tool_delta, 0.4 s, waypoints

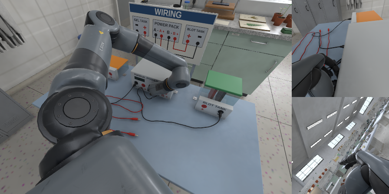R 375 -2 191, 8 -13 99, 99 -13 -10, 96, tips 17 -13 122, 29 106 123, 6 107 125, -18 107 121. L 60 527 502, 9 91 41, 99 -11 3, 0, tips 12 -37 106, 25 -56 109, 6 -45 63, -14 -43 56. Base. Head 49 49. Camera 568, 0 75 66, 100 0 0

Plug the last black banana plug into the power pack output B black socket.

R498501502500500500500 L502502501500501500501t508485492i499517489m500500500r500501500 B500500500 E499500
